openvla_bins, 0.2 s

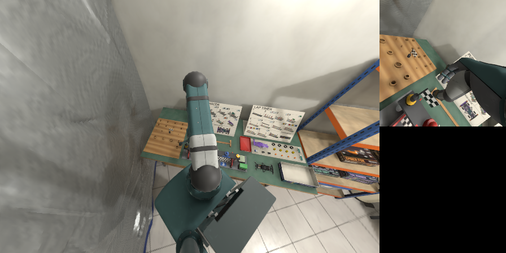R -3 83 993, -1 48 88, -10 -87 48, 29, tips 15 25 125, 24 68 125, 7 69 125. Base. Camera 1053, 0 -59 -81

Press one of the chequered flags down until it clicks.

129 130 127 128 128 128 77 128 128 128 128 128 128 128 128 128 128 128 128
